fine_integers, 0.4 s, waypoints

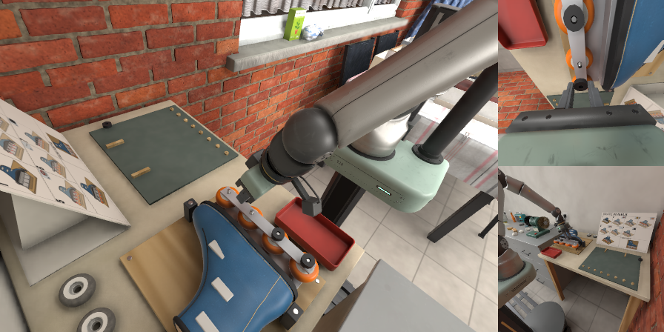R 483 -90 127, -1 -37 -93, 100 -2 0, 26. Base. Camera 761 102 526, -59 -43 -69, -69 71 14
48318,-9020,12661,20288,19962,-3952,2575,0,0,0

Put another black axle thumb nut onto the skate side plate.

48383,-6978,11124,20319,19979,-3953,0,-1,21,0
